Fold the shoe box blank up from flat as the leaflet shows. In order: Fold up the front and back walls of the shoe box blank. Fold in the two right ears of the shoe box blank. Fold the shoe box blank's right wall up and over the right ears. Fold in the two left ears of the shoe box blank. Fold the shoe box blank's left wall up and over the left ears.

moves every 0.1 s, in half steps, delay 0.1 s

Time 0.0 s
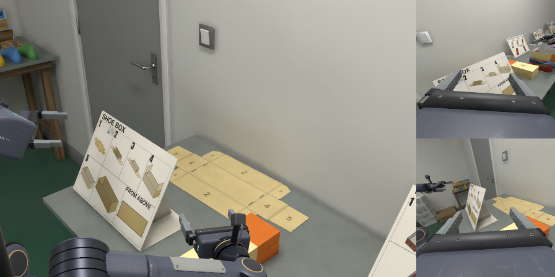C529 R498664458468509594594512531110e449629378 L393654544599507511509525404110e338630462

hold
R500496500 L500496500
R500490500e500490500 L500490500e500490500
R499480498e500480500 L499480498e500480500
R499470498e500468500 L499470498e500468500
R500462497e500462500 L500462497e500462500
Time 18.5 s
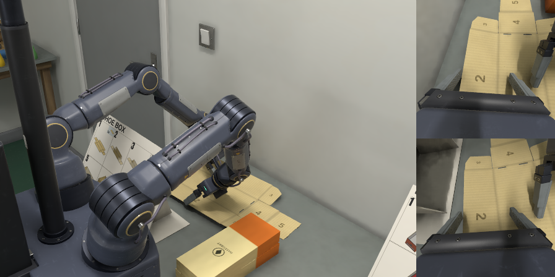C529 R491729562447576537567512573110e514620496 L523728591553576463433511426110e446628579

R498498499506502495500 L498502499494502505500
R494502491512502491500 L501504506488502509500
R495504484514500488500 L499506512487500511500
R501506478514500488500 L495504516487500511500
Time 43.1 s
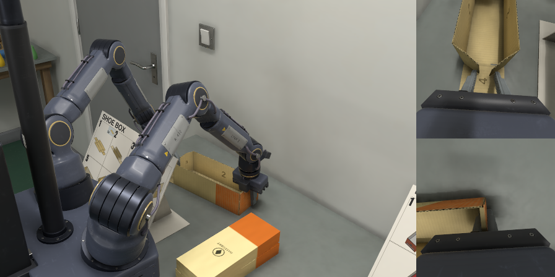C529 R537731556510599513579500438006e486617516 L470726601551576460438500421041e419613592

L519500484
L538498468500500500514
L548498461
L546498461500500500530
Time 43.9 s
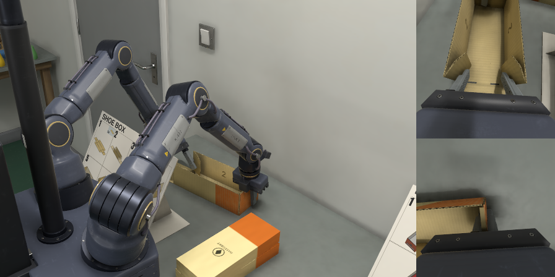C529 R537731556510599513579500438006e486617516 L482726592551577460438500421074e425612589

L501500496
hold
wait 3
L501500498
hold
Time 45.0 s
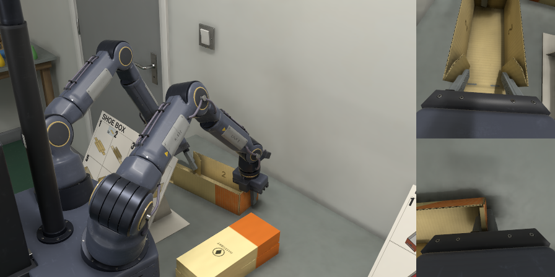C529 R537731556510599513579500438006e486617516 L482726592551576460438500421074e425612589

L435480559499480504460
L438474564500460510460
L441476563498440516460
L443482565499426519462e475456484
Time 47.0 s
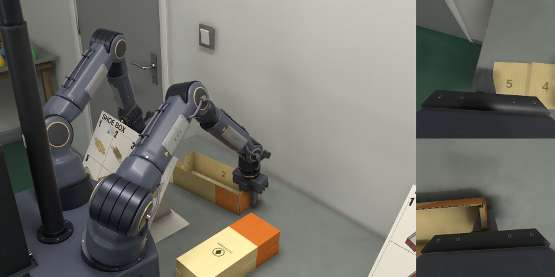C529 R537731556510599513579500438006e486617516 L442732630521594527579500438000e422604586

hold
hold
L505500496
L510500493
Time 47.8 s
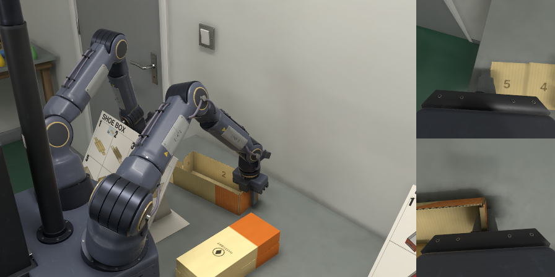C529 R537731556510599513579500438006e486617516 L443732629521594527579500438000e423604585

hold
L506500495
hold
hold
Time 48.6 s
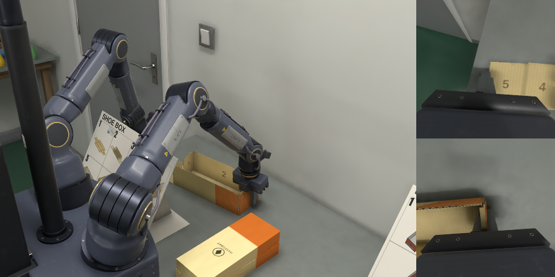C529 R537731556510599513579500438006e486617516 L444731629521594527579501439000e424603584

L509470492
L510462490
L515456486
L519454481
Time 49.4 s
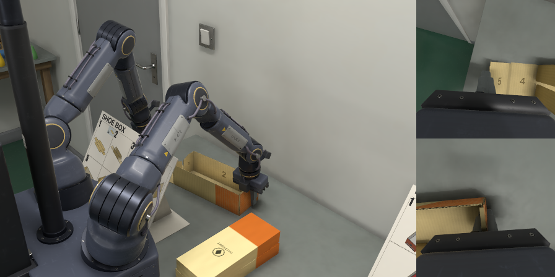C529 R537731556510599513579500438006e486617516 L449716625521594527579500438000e433593570

hold
hold
L487506508
L473514520
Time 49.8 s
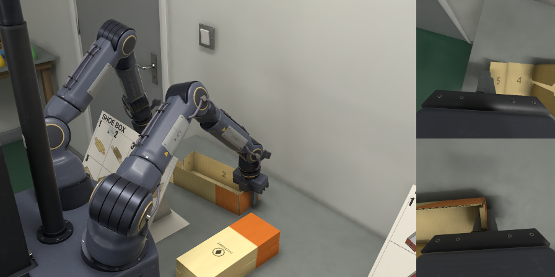C529 R537731556510599513579500438006e486617516 L448717626521594527579500438000e432594571

L467532525
L473548520
L483554510
L492550501
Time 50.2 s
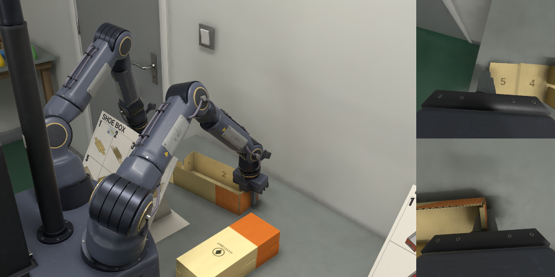C529 R537731556510599513579500438006e486617516 L443726630521594527579500438000e426600580

L504534495
L509518491
L511494488496500495500
L511472488493500490500
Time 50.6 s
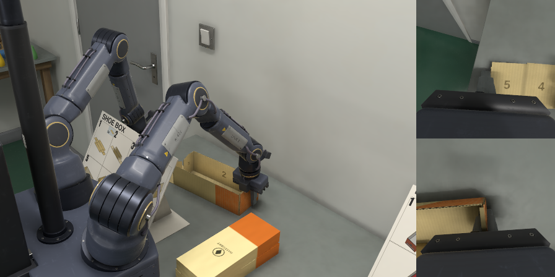C529 R537731556510599513579500438006e486617516 L444731630521594527579500438000e424603584

L517456483487500483500
L524450478483500480514
L531452471481502476500
L538458468480502473500e486484495
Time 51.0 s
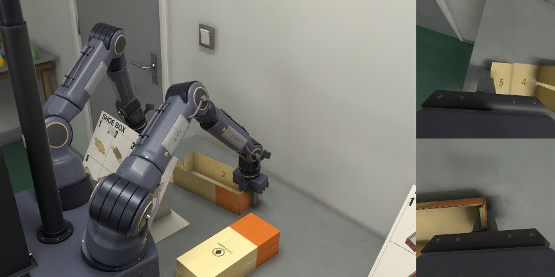C529 R537731556511599513579500438006e486617516 L447721626534592517578482440000e422597581

L546470462477500471500e485496504
L547482463477500471500
L537498470477500471500
L523516479481500476500
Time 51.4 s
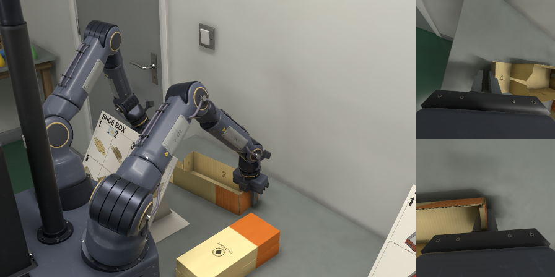C529 R537731556510599513579500438006e486617516 L456717620553585503571457444014e418597583

L511534488488500486500
L507542490
L506542492
L506534492
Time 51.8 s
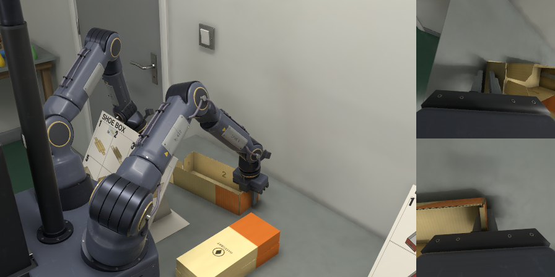C529 R537731556510599513579500438006e486617516 L458725618558582498568450447014e418605589

L509506492500502500500
L514474488497504500508
L516454485495504504500
L517450483496502505530
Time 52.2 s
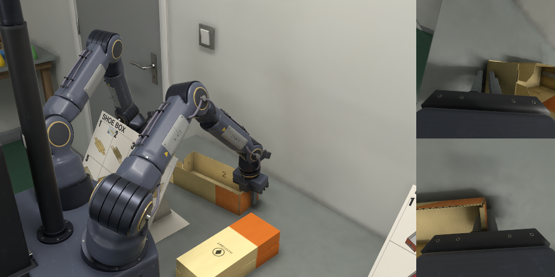C529 R537731556511599513579500438006e486617516 L460723616557582495568450447014e419603587

L520454483496504505500
L523460482494504505529
L533464475492504504500
L543466465494504505500
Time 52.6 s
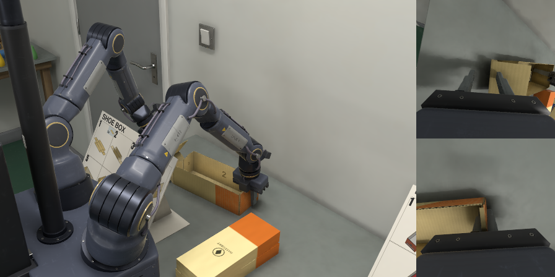C529 R537731556511599513579500438006e486617516 L465714613554584490568450447050e422597580

L554474457495504504500
L560482452495504504500
L560494452494504505500
L556502454495504506500
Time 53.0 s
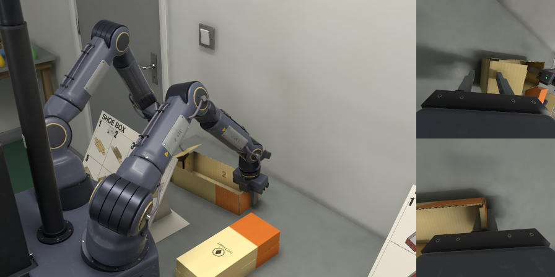C529 R537731556510599513579500438006e486617516 L475710605551585486568450447050e427594575

L544504463498502503500
L533502472
L517500483
L506498492
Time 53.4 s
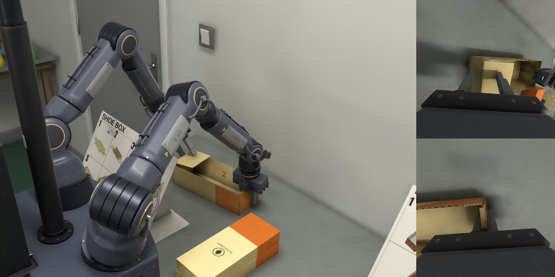C529 R537731556510599513579500438006e486617516 L484711598549585484569450447050e433595571

hold
hold
hold
L502508497509500512500
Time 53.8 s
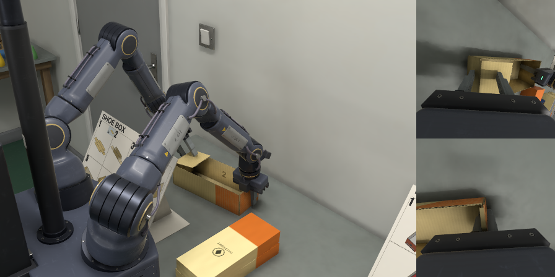C529 R537731556510599513579500438006e486617516 L484711598549585484568450447050e433595571

L504518495519500524500
L506526492526502532500
L504532495525500533486
L497536500524500532500
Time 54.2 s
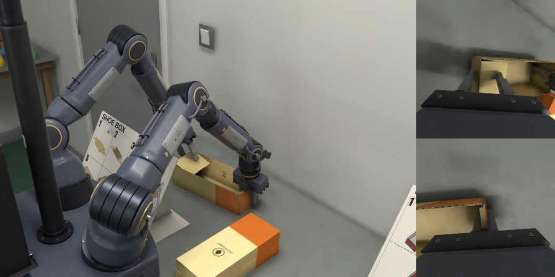C529 R537731556510599513579500438006e486617516 L485716597532595496576472441050e445596559

L491538506525500531468
L486536509521500525500
L483536513517500520466
L485536511511500513500
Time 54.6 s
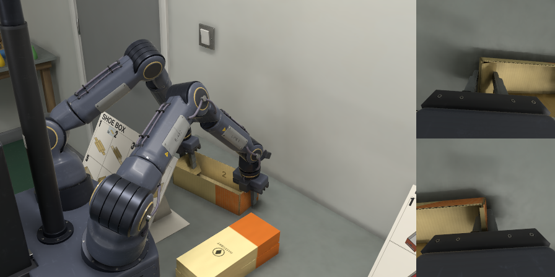C529 R537731556510599513579500438006e486617516 L482723599514598511579495439019e456604547

L489538505507500508500
L493526502504500505495
L496508502502500501500
hold
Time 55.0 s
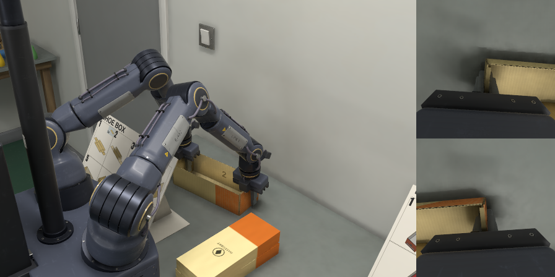C529 R537731556510599513579500438006e486617516 L481728600510599514579500438006e459608547

hold
L498506499
L498514499
L498522499
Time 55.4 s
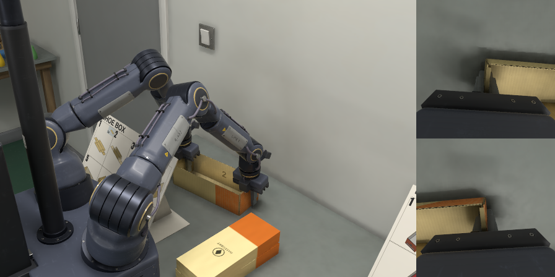C529 R537731556510599513579500438006e486617516 L481729600511598514579500438006e459609547

L498524499
L498520499
L498522499
L498522499500500500496
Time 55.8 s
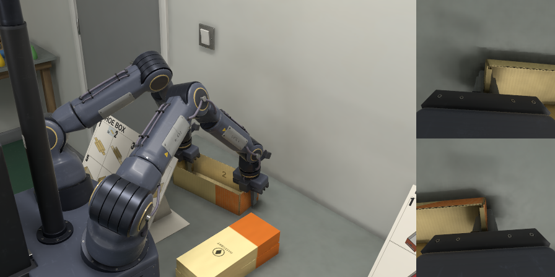C529 R537731556510599513579500438006e486618516 L481730600511599513579500438007e460610548

L498520499501500498497
hold
L498520499501500498500
hold
hold
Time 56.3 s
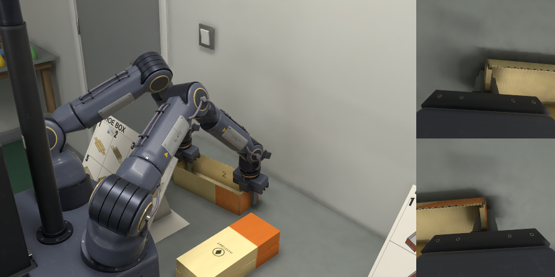C529 R537731556510599513579500438006e486618516 L481731600510599513579500438006e460610548

L498520499501500498514
R500500500500500500500 L500500500500500500500
L500498500500500500488
hold
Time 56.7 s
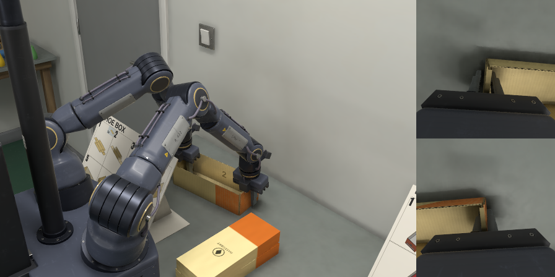C529 R538731556510599513579500438006e486618516 L481731600509599512579500438020e460611547

L498500499
hold
hold
R497500498500500500514 L497500498501500498509
R497500498500500500510
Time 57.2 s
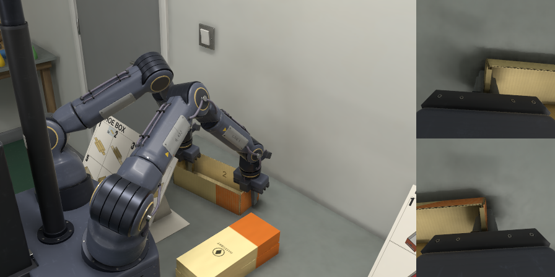C529 R537731556510599513579500438006e486617516 L481730600510599513579500438007e460610547

hold
hold
L498502499
hold
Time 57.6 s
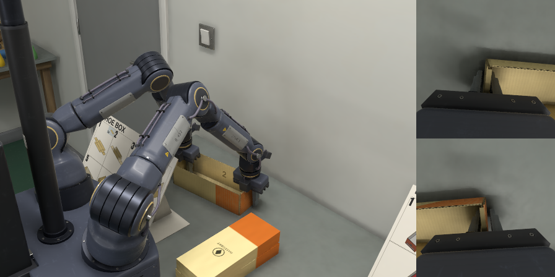C529 R537730556510599513579500438016e486617516 L481730600510599513579500438016e460610547

R498500499500500500508 L498502499500500500508
R497498500501500498500 L498500499501500498500
R498496503502500497520 L496498499502500497512
R498480503 L496482499
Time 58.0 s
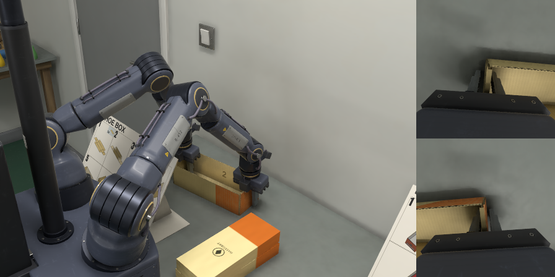C529 R537730556510599512579500438016e485617516 L481730600510599513579500439024e460610547

R497458500503500500513 L497460498501500498504
R498430499 L500430497
R500408497500498500510 L498408499501500498510
R501394496508490496500 L498396503506510492500
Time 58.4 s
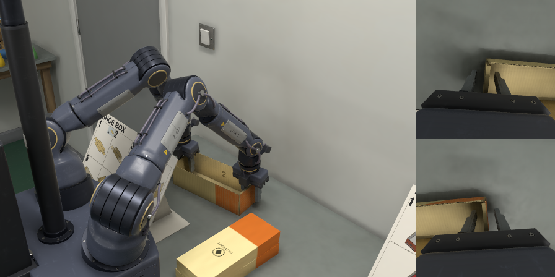C529 R537723556511598514579500438041e483612514 L480723601511598514579500439040e457604545

R504390491519476491510 L497392508512524484510
R508400479530464490500 L489400515516534475500
R510416463534458488510 L483418520518540471510
R510438445535458489500 L473438527520540470500
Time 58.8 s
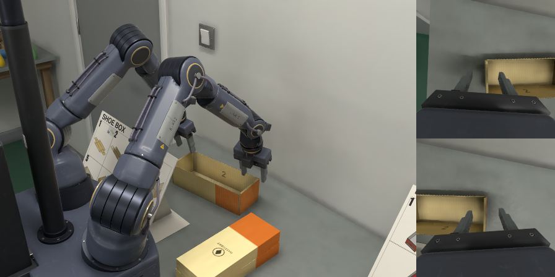C529 R538700554512594530589503454068e487589495 L479700603527594519567496426067e437583548

R506458435534460488500 L468456526520540470500
R501476431530464490507 L465472524517536473507e353488603
R495488432525470489500 L466484520517530477500e369508590
R493498435521474491500 L468496514514526481503e386524578
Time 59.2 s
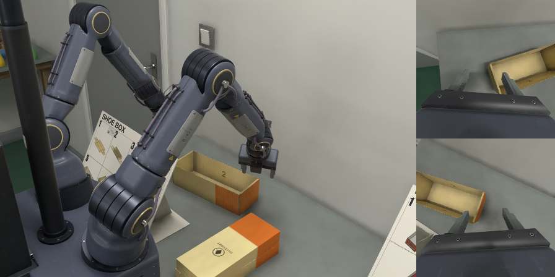C529 R539692541508584554598503480078e505583465 L473692608550584521544496410077e407579568

R490504446516478495500 L470502510512522484500
R491506454512484497500 L472506507509520487500
R493504472508490499500 L483504503506514492500
R497502488506496499505
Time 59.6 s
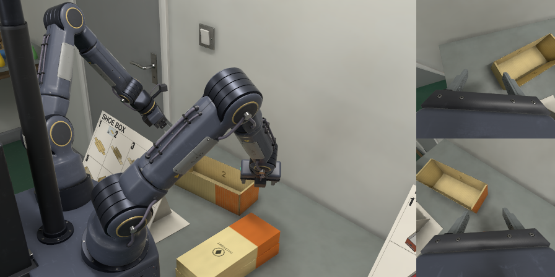C529 R537692530504577563600500494078e512587448 L467692610561577519530500405080e391584578

hold
R498500499500500500500
hold
hold
